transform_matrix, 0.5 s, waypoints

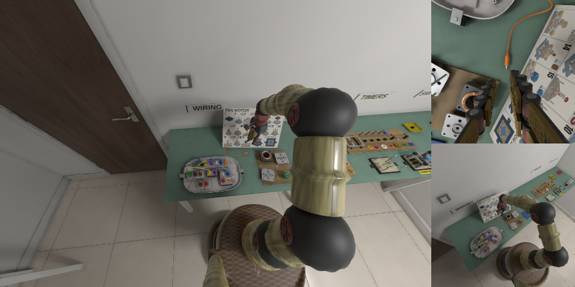R 567 -61 188, 1 1 -100, 91 42 1, 20. Base. Camera 48 189 938, 56 -2 -83, -3 -100 0
matrix: -0.416 0.909 0.006 0.567 0.909 0.416 0.009 -0.061 0.006 0.009 -1.000 0.188; gripper: 0.020
base: 0.000 0.000 0.000

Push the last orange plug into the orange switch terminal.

matrix: -0.300 0.954 0.005 0.572 0.954 0.300 -0.002 -0.038 -0.003 0.004 -1.000 0.021
